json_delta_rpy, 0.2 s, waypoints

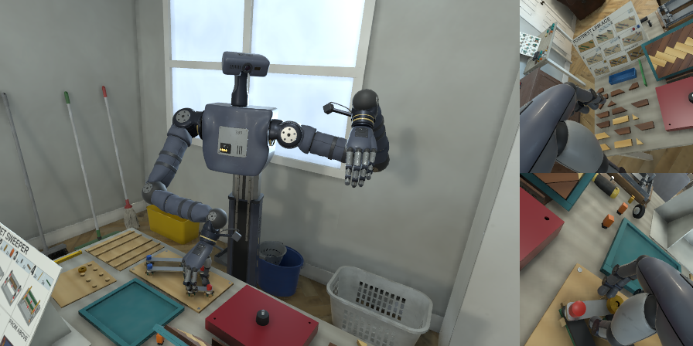R 479 32 46, 1 1 -100, 95 -30 0, 31, tips 17 26 124, 24 70 125, 8 74 126, -10 40 66, -21 39 60. L 409 456 469, 0 0 -100, -100 0 0, 96, tips 15 12 123, 21 -106 124, 4 -106 125, -13 -107 122, -28 -104 102. Base. Camera 1260 414 718, -92 -24 -30, -27 96 6

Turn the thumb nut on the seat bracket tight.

{"right": {"position": {"x": -12.5, "y": -38.3, "z": -1.8}, "rotation": {"roll": -0.4, "pitch": 0.3, "yaw": -0.4}, "grip": 0.31, "thumb": {"thumb_x": -2.1, "thumb_y": -2.2, "thumb_z": 0.0}, "index": {"index_x": 0.1, "index_y": -0.4, "index_z": 0.0}, "middle": {"middle_x": -1.4, "middle_y": -4.9, "middle_z": -0.9}, "ring": {"ring_x": -0.1, "ring_y": 0.1, "ring_z": -0.7}, "little": {"little_x": 0.3, "little_y": -0.1, "little_z": 0.1}}, "left": {"position": {"x": -0.8, "y": -2.2, "z": 1.2}, "rotation": {"roll": 0.1, "pitch": -0.1, "yaw": 0.0}}, "base": {"forward": 0.1, "left": 0.0, "turn_left": 0.0}}
